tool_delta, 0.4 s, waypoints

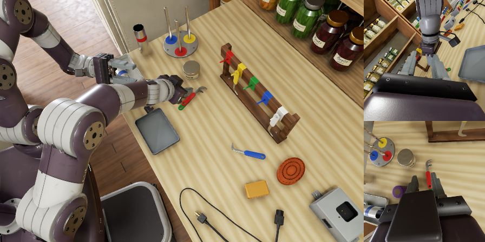R -63 725 486, 40 74 54, 72 11 -68, 35. L -224 626 482, 96 -1 -28, -14 86 -50, 40. Camera 831, -9 89 44, 100 10 0

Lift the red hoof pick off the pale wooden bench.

R489498562490486493500 L501500498500500501500
